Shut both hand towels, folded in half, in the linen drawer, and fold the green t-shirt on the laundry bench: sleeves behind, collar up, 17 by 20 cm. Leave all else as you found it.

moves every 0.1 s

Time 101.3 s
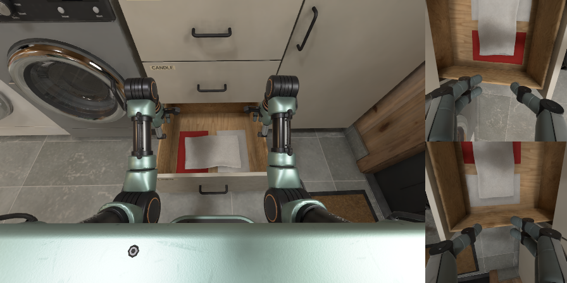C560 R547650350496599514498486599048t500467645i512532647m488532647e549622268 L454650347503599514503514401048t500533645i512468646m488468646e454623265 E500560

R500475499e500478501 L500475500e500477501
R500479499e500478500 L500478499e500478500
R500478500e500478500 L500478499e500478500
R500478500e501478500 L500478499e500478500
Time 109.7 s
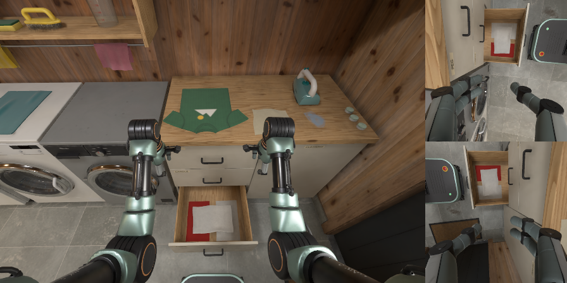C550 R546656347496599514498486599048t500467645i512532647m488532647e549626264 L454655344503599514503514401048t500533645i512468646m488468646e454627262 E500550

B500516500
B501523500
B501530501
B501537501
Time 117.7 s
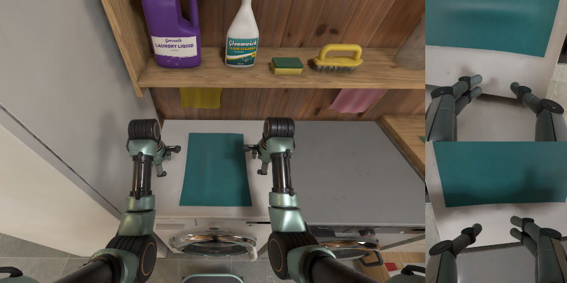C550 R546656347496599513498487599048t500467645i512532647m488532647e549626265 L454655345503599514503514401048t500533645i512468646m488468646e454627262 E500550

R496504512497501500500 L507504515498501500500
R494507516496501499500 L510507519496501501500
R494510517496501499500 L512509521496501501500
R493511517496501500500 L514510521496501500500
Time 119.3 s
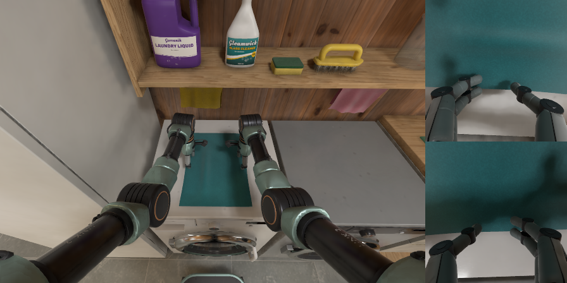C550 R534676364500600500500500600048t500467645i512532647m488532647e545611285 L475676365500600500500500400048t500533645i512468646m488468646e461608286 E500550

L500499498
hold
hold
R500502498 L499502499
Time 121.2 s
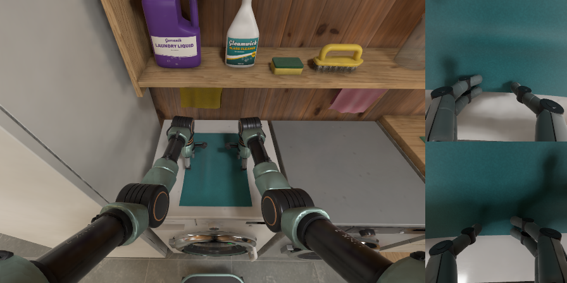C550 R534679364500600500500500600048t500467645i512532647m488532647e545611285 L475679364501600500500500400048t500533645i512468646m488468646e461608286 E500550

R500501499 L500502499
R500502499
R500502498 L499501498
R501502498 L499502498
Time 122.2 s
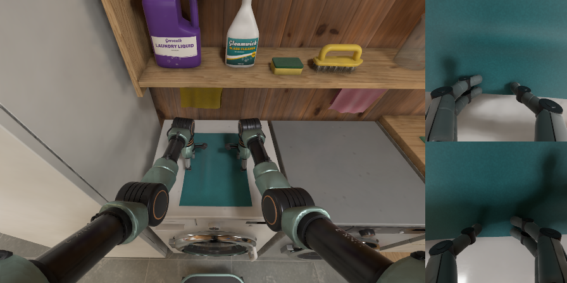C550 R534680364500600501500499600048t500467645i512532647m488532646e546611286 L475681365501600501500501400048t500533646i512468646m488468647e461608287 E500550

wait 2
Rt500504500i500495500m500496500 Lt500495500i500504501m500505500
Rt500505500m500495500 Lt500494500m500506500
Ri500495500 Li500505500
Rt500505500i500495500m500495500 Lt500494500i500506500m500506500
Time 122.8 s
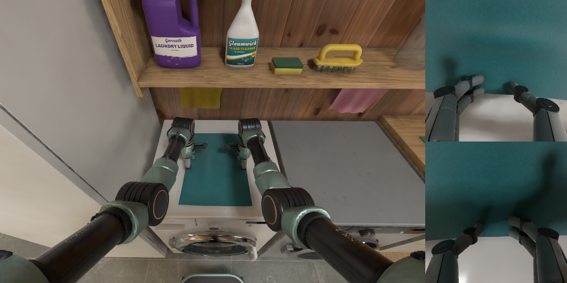C550 R534680365500600501500499600041t500470645i512529647m488528646e546611286 L475681365501600501500501400040t500529646i512471647m488472647e460608288 E500550

Rt500505500i500495500m500495500 L500502498t500494500i500506500m500506500
Rt500505500i500495500 Lt500494500i500505500m500506500
Rt500505500i500495500m500495500 Lt500494500i500506500m500506500
Rt500505500i500495500m500496500 Lt500494500i500506500m500506500
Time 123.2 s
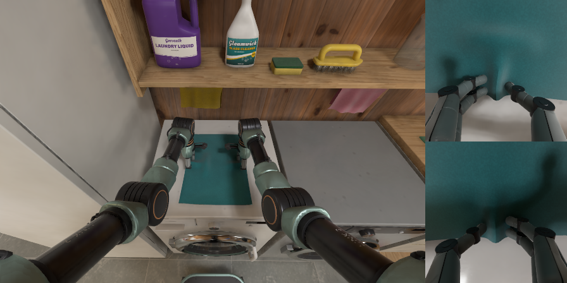C550 R534680364500600500500500600030t500476645i512524647m488523646e546611286 L475681365501600500500500400027t500522646i512477647m488478647e460608288 E500550

Rt500505500i500495500m500496500 Lt500494500m500506500
Rt500505500i500495500m500496500 L499501498t500494500i500505500m500506500
Rt500505500i500495500m500496500 Lt500494500i500505500m500506500
Rt500505500i500495500m500496500 L499502499t500494500i500505500m500506500
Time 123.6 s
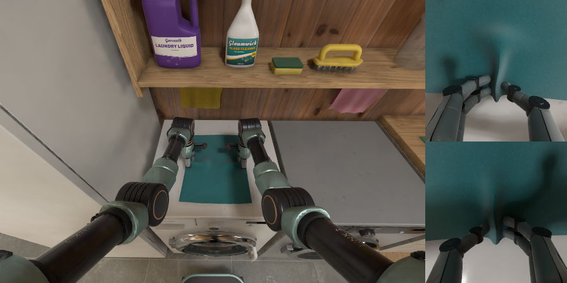C550 R534680364500600500500500600020t500481645i512519647m488519646e546611286 L475680365501600500500500400015t500516646i512483647m488485647e460608287 E500550

Rt500505500i500495500m500496500 Lt500494500i500505500m500506500
Rt500505500i500495500m500496500 Lt500494500i500505500m500506500
Rt500505500i500495500m500496500 L500502498t500494500i500505500m500506500
Rt500505500i500495500m500496501 Lt500494500i500505500m500506500
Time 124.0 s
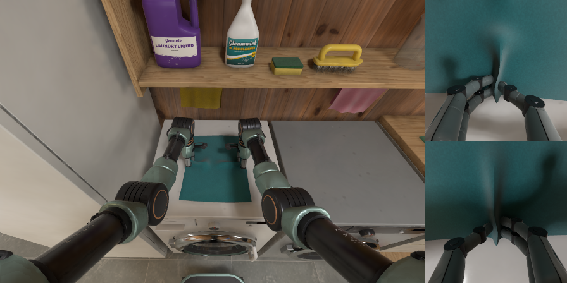C550 R534680364500600500500500600010t500487645i512514647m488514646e546611286 L475680365501600500500500400004t500510646i512488647m488490647e460607288 E500550

Rt500505500i500495500m500496501 Lt500493500i500505500m500506500
Rt500505500i500495500m500496500 L500502498t500498499i500506500m500507499
R500503498t500505500i500495500m500495500 Li500507499m500503498
Rt500505500i500495500m500495500 L500502498t500499498i500508499m500502498
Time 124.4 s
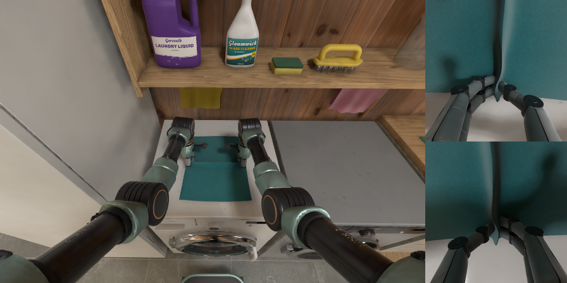C550 R534680365500600500500500600003t500490646i512510647m488511647e546611286 L475680365501600501500501400002t500511647i512491648m488492648e460607288 E500550

R500502498t500501500i500494500m500495500 Li500505499
Ri500494499m500494499 Lt500484493i500511495m500513495
Ri500493499m500493499 L500502498t500472485i500520489m500522490
Ri500492499m500493499 Lt500464476i500527484m500529484
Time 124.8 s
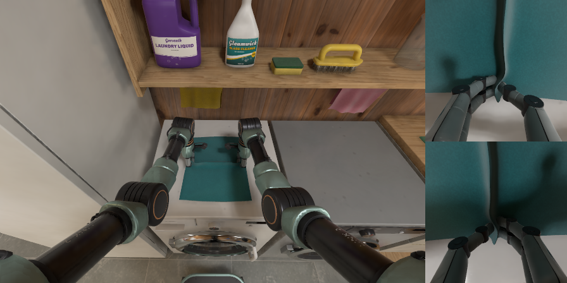C550 R534680365500600501500499600002t500489647i512507648m488508648e546611286 L475680365501600500500500400000t500509646i512493647m488493647e460608287 E500550

R500502497t500503499i500497499m500498499
Rt500517492i500488494m500488494 Lm500527485
Rt500529484i500479488m500479489 Li500525485
Rt500536476i500472483m500472484
L499502499
hold
Rm500474485
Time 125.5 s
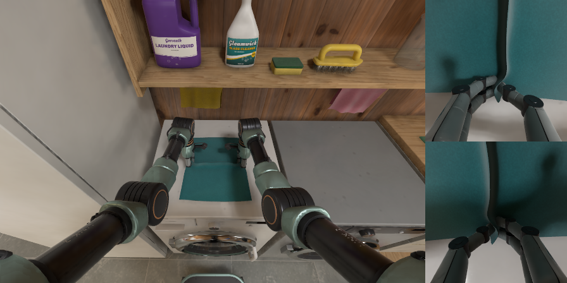C550 R534680364500600500500500600000t500491646i512505647m488506646e546611286 L475681365501600500500500400000t500508646i512494646m488494646e460607288 E500550

R500502498
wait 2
R500497498500500501500 L499496499
R500491499501500503500 L499490498501500498500
R500486499502500503500 L499485498502500497500
R500482499502500503500 L498483497502500497500m500526485
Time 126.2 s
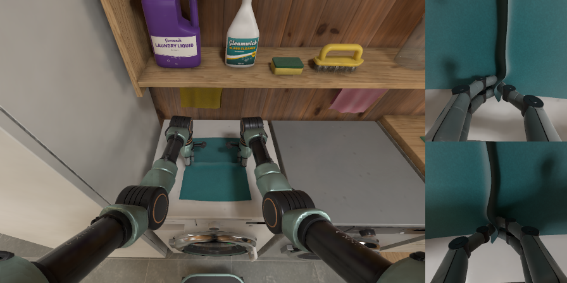C550 R534678364498600501500499600000t500491646i512505647m488506646e546612283 L474678364502600501500501400000t500508646i512494646m488494646e460610284 E500550

R500481497502500503500 L499481498502500497500
R500480498503500504500 L499480498503500497500
R500480499503500504500 L498479499503500497500
R500479499502500504500 L498479498503500496500
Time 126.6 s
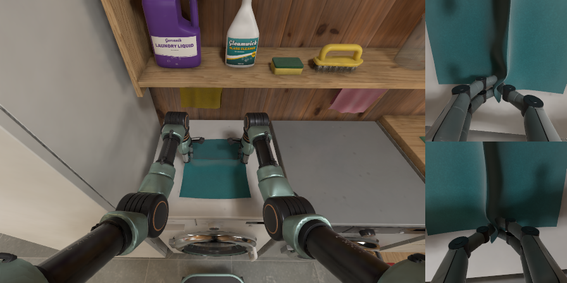C550 R534671364492600505501495600000t500491646i512505647m488506646e547615281 L474671364507600505500505400000t500508645i512494646m488494646e460613282 E500550

R500478499503500504500 L498478499503500496500
R500477499505501504500 L499477498504499496500
R500476498506501503500 L499476498505499497500
R499476498506501503500 L499476497506499497500
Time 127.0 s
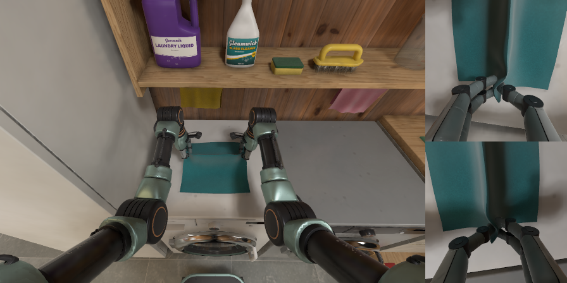C550 R534661364487598512502489599000t500492646i512505647m488506646e547617278 L473661364512599511502511401000t500508645i512494646m488494646e460615279 E500550

R498475498506501503500 L499475498506499496500
R499477498506501504500 L498476498506499496500
R499476499506501504500 L498476499506499496500
R500476498506502503500 L498477498506498497500
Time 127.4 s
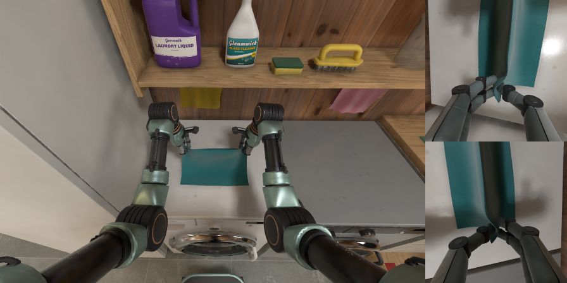C550 R533651364482596520504480598000t500492645i512505647m488506646e547619276 L473651364517596520504520402000t500508645i512494646m488494646e460617276 E500550

R499476498506502503500 L499476498506498497500
R499477498506501503500 L499477498506499497500
R499478498506501503500 L499477498506499496500
R499479498505501503500 L498478499505499497500
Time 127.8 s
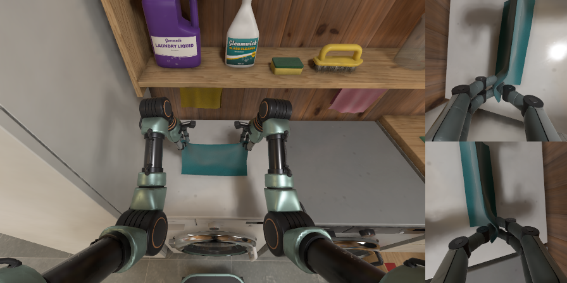C550 R533642364479593529507472596000t500492645i512505647m488506646e547620274 L473641364521593529507528404000t500508645i512494646m488494646e460619274 E500550

R499479498505501503500 L498479499505499497500t500467478
R499480499505501503500 L499480499505499497500
R499482498505501503500 L499482498505499497500
R499482498505501503500t500533478 L499482498505499497500
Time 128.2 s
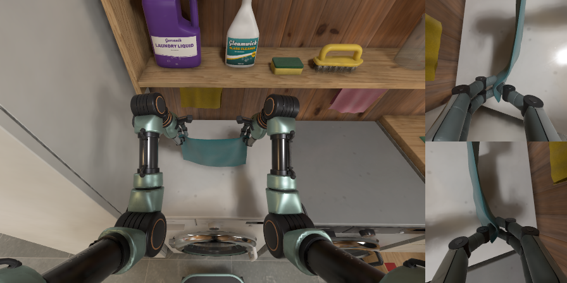C550 R532634364475590536510466593000t500492645i512505647m488506646e547620273 L472633364524590536510534407000t500508645i512494646m488494646e459619273 E500550

R500484498504501502500 L499484498504499498500
R500486499503501502500 L499486498503500498500
R499491499502500501500 L500491499502500499500
L500496499
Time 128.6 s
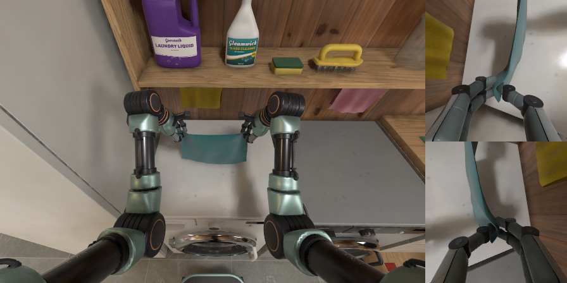C550 R532628364473588540512462592000t500492645i512505647m488506647e547621274 L472628364526588540511538408000t500508645i512494646m488494646e459619274 E500550

hold
hold
hold
hold
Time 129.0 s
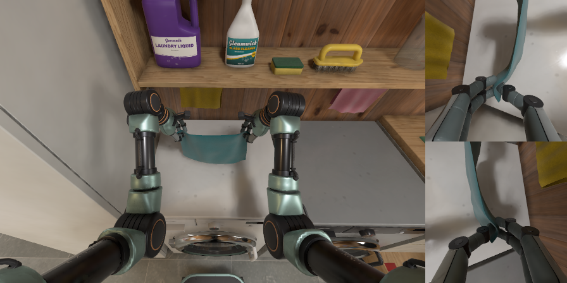C550 R532628364473588540512462592000t500492645i512505647m488506647e547620273 L472628364526588540511539408000t500508645i512494646m488494646e459619273 E500550

hold
R500499498
hold
hold
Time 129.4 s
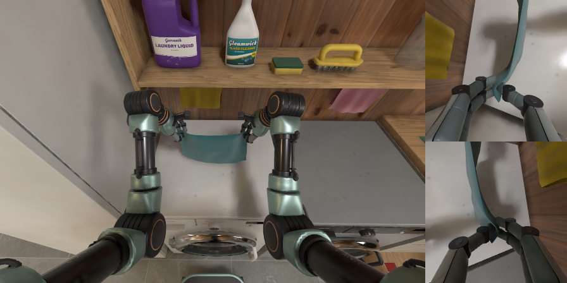C550 R532628364473588540512462592000t500492645i512505647m488506647e547621273 L472628364526588540511539408000t500508645i512494646m488494646e459619273 E500550

R500498499
hold
hold
hold
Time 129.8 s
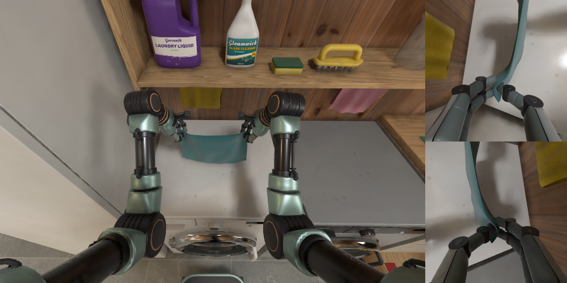C550 R532628364473588540512462592000t500492645i512505647m488506647e547621273 L472628364526588540511539408000t500508645i512494646m488494646e459619273 E500550

hold
hold
hold
hold
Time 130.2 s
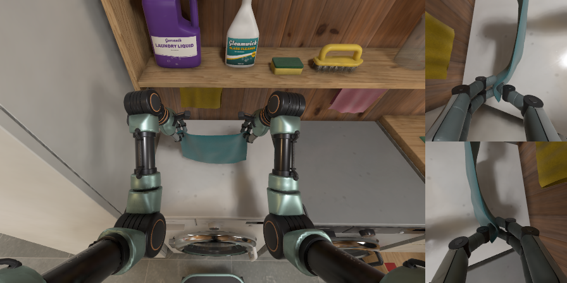C550 R532628364473588540512462592000t500492645i512505647m488506647e547621273 L472628364526588540511539408000t500508645i512494646m488494646e459619273 E500550

hold
hold
hold
hold
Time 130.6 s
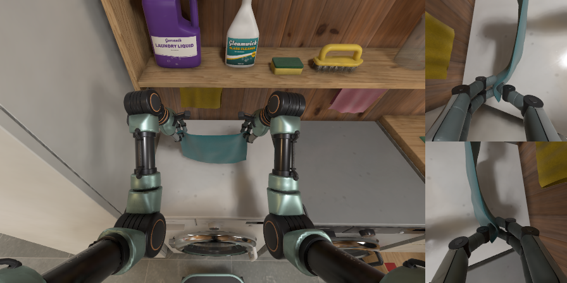C550 R532628364473588540512462592000t500492645i512505647m488506647e547621273 L472628364526588540511539408000t500508645i512494646m488494646e459619273 E500550

hold
B497498500
B488494500
B477488500
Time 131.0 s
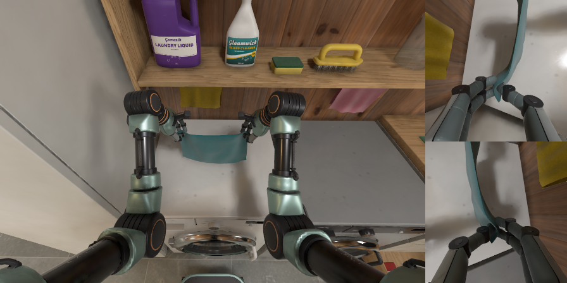C550 R532628363473588540512462592000t500492645i512505647m488506647e547620272 L472628363526588540511538408000t500508645i512494646m488494646e460619272 E500550

B466482499
L503495493501500500500 B457477499
B449473499
B444471499
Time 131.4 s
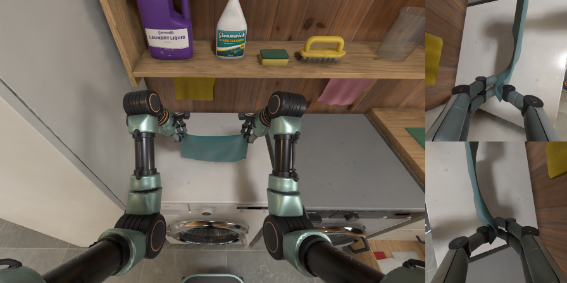C550 R532628363473588540512462592000t500492645i512505647m488506647e549621269 L472628363527588540511538408000t500508645i512494646m488494646e461620269 E500550

B442469499
B441469499
B442469499
B444470498
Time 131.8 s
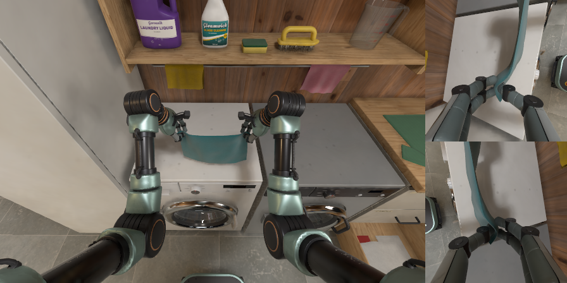C550 R532628364473588540512462592000t500492645i512505647m488506647e548621270 L472628364526588540511539408000t500508645i512494646m488494646e460620270 E500550

B449473499
B455477499
B465482499
B475487499
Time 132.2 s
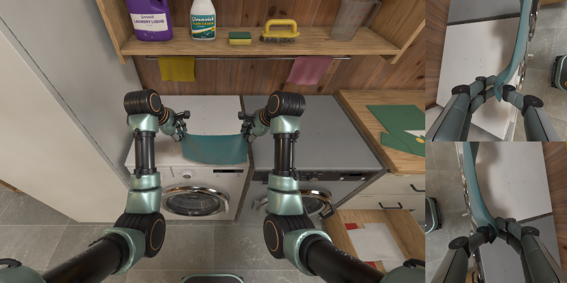C550 R532628365473587541512461591000t500492645i512505647m488506647e546621276 L471627365526588541511539409000t500508645i512494646m488494646e457620275 E500550

B486492500
B495496500
B498494500
B497487500
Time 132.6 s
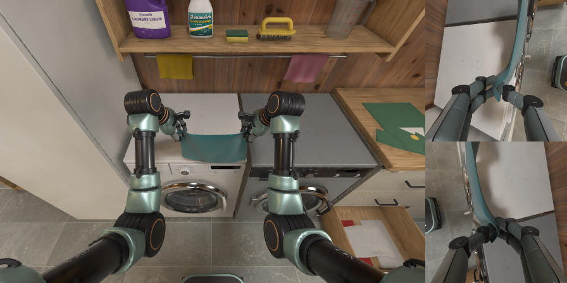C550 R532628364473587540512462592000t500492645i512505647m488506647e547620274 L472628365526588540511539409000t500508645i512494646m488494646e459619274 E500550

B494477501
B491469501
B489462500
B487455500
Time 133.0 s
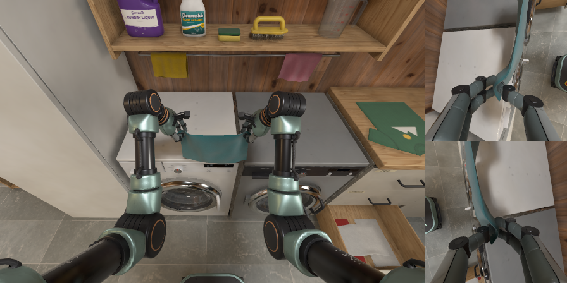C550 R532628363473588540512462592000t500492645i512505647m488506647e547621273 L472628364527588540511539408000t500508645i512494646m488494646e459620273 E500550

B485448500
B484444501
L501499499 B483439501
B482435501
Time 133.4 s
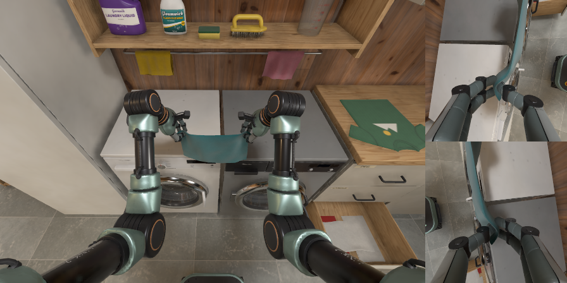C550 R532628364473588540512462592000t500492645i512505647m488506647e547620273 L472628364527588540511538408000t500508645i512494646m488494646e459620273 E500550

B481432500
B480431500
B480430500
B479427501
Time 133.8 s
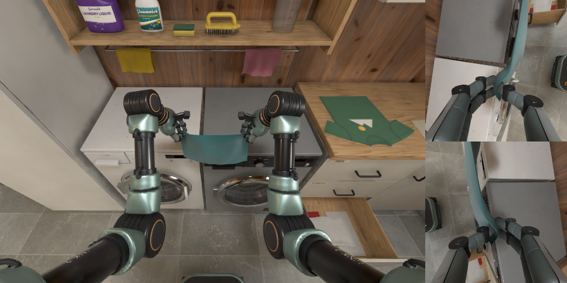C550 R532628364473588540512462592000t500492645i512505647m488506647e547621273 L472628364527588540511539408000t500508645i512494646m488494646e459620273 E500550

B480429501
B480429501
B482434501
B482437500
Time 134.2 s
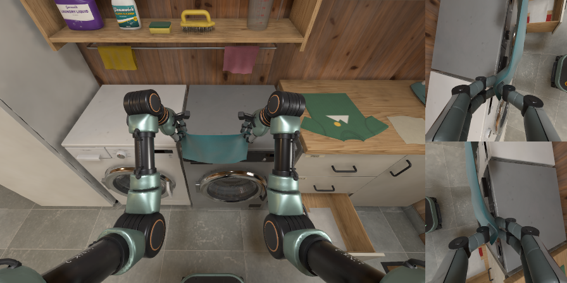C550 R532628364473587540512462592000t500492645i512505647m488506647e546621274 L471628364526588540511539408000t500508645i512494646m488494646e458620274 E500550

B483441500
B485447500
B487451501
B488458501
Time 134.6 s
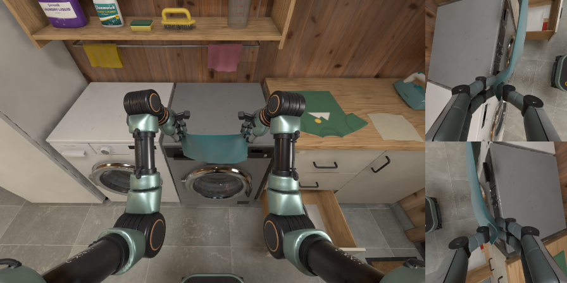C550 R532628364473588540512462592000t500492645i512505647m488506647e546621274 L472628364526588540511539408000t500508645i512494646m488494646e458620274 E500550

B490467500
B492473500
B495482500
B497489500
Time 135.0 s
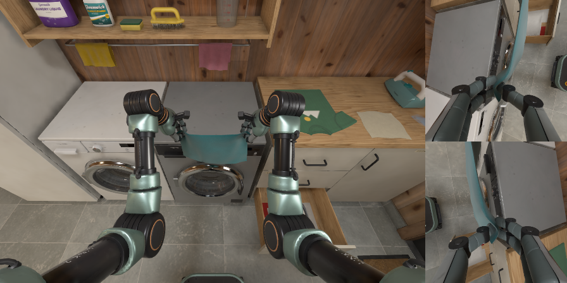C550 R532628364473587540512462592000t500492645i512505647m488506647e546621274 L471628364526588540511539408000t500508645i512494646m488494646e458620274 E500550

B499495500
B500494500
B500487500
B500478501
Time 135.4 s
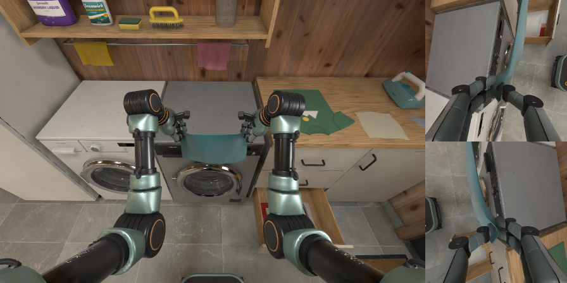C550 R533628364473588540511462592000t500492645i512505647m488506647e548620273 L472628364527588540512539408000t500508645i512494646m488494646e460619273 E500550

B499470501
B499463500
B499456500
B499450501
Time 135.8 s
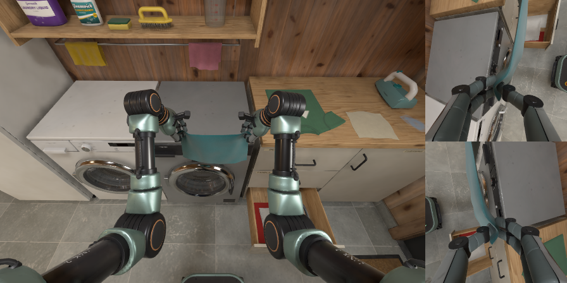C550 R532628364473588540512462592000t500492645i512505647m488506647e550621273 L472628364527588540511539408000t500508645i512494646m488494646e462620273 E500550

B498444501
B498439501
B498434501
B499430501
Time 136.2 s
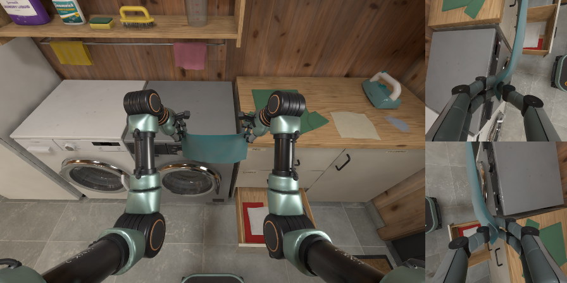C550 R532628364473588540511462592000t500492645i512505647m488506647e548621273 L472628364527588540512539408000t500508645i512494646m488494646e460620273 E500550

B498429500
B498427500
B498425501
B499426501
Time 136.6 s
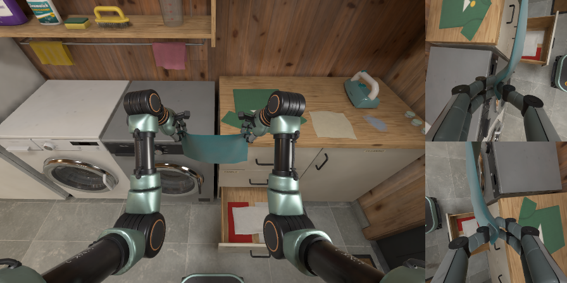C550 R532628364473588540512462592000t500492645i512505647m488506647e546621273 L472628364526588540511539408000t500508645i512494646m488494646e458620273 E500550

B498425501
B498427501
B498428501
B499432500
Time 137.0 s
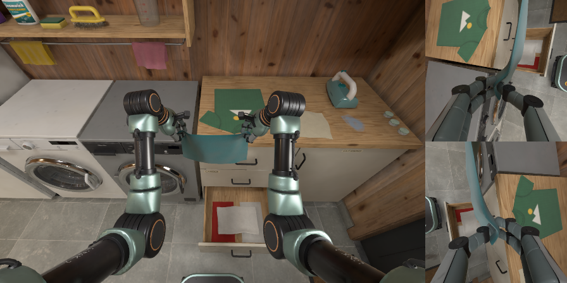C550 R532628364473588540512462592000t500492645i512505647m488506647e550621273 L472628364526588540511539408000t500508645i512494646m488494646e462620273 E500550

B498437500
B498440501
B498446501
B499452501
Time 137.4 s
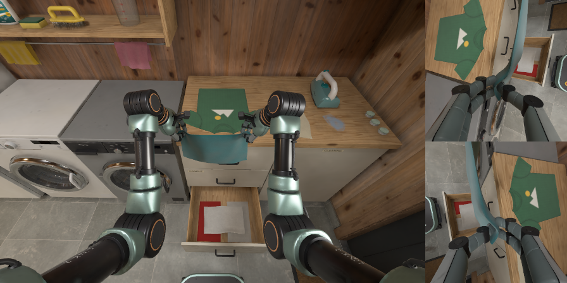C550 R532628364473588540512462592000t500492645i512505647m488506647e549620273 L472628364526588540511539408000t500508645i512494646m488494646e461620273 E500550

B499460500
B499465500
B499472500
B500481500
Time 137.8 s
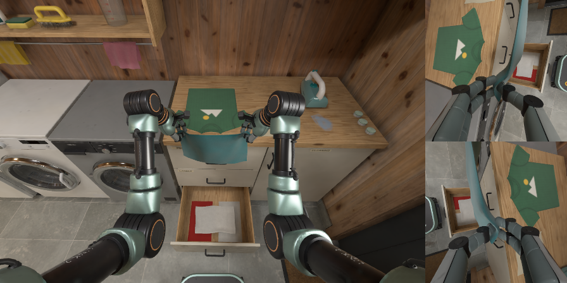C550 R532628364473588540512462592000t500492645i512505647m488506647e546621273 L471628364526588540511539408000t500508645i512494646m488494646e458620273 E500550

B500489500
hold
hold
hold
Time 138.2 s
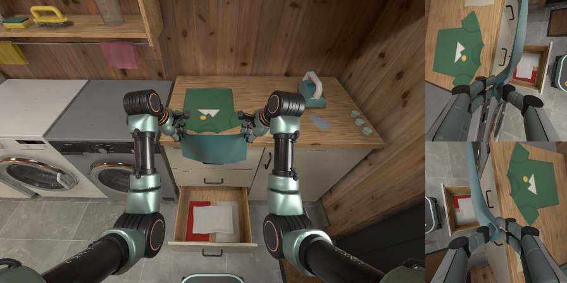C550 R532628364473588540512462592000t500492645i512505647m488506647e546620273 L471628364526588540511539408000t500508645i512494646m488494646e458620273 E500550

hold
hold
hold
hold
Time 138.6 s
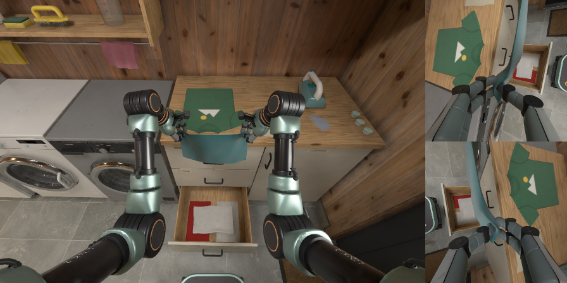C550 R532628364473588540512462592000t500492645i512505647m488506647e547621273 L472628364526588540511539408000t500508645i512494646m488494646e459620273 E500550

hold
hold
hold
E500504
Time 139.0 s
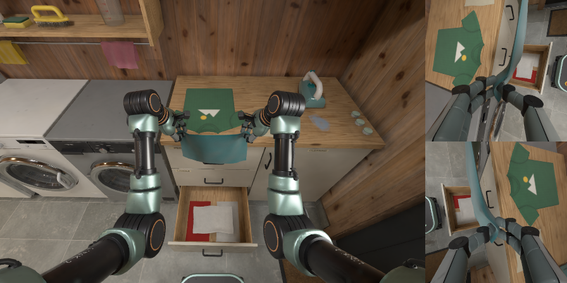C550 R532628364473588540512462592000t500492645i512505647m488506647e547621273 L472628364526588540511539408000t500508645i512494646m488494646e459620273 E500550

E500518
E500536
E500543
E500534
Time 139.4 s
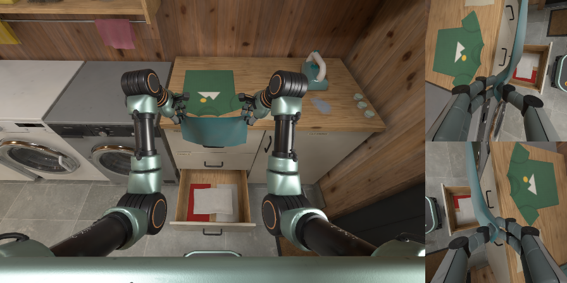C555 R532626365473588540512462592000t500492645i512505647m488506647e547619274 L472626365526588540511539408000t500508645i512494646m488494646e458618274 E500555

hold
hold
hold
hold
hold
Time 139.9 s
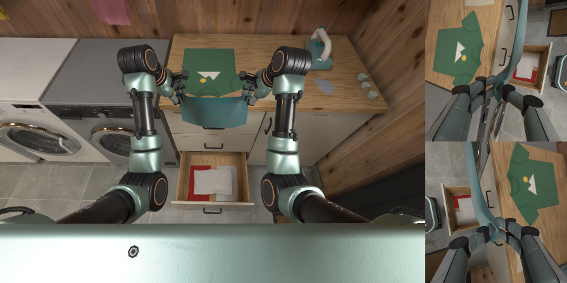C560 R532624366473588540512462592000t500492645i512505647m488506647e547617276 L472624366526588540511539408000t500508645i512494646m488494646e459616276 E500560

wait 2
R500501499 L500501499
R500504499e501504501 L500504499e499504501
R500507498e501508502 L500507498e499508502
R500510498e501512502 L500510498e499512502
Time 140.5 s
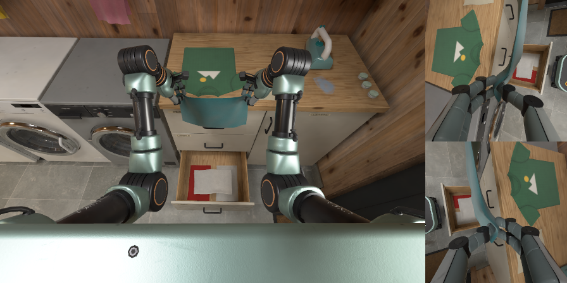C560 R532625366473588540512462592000t500492645i512505647m488506647e547617276 L472625366526588540511539408000t500508645i512494646m488494646e458616276 E500560

R500513499e501514502 L500513499e499514502
R500517499e501518502 L500517499e499518502
R500520499e501520502 L500520499e499520502
R500523499e501522500 L500523499e499522500
